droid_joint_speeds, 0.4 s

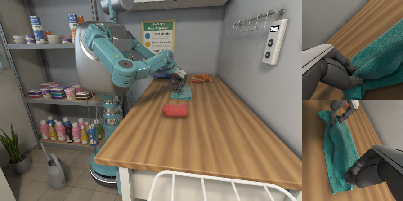R joints 59 40 -63 114 50 -70 25, 476 -110 885, -5 -4 -100, 77 64 -6, 0, tips 14 41 125, 21 46 124, 6 50 126. L joints 54 25 -64 109 18 -93 68, 504 88 866, 0 0 -100, -100 -7 0, 1, tips 16 -34 125, 22 -50 126, 7 -50 126. Torso joints 293. Base. Camera 485 -1011 1163, -17 92 -36, 98 17 -2

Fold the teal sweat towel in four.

[-0.14, 0.05, -0.02, 0.05, -0.17, 0.17, 0.03, 1.00, 0.000, 0.000, 0.000, 0.000, 0.000, 0.000, 0.000, 0.000, 0.000, 0.00, 0.00, 0.00, 0.00, 0.00, 0.00, 0.00, 1.00, 0.000, 0.000, 0.000, 0.000, 0.000, 0.000, 0.000, 0.000, 0.000, 0.000, 0.000, 0.000, 0.000]
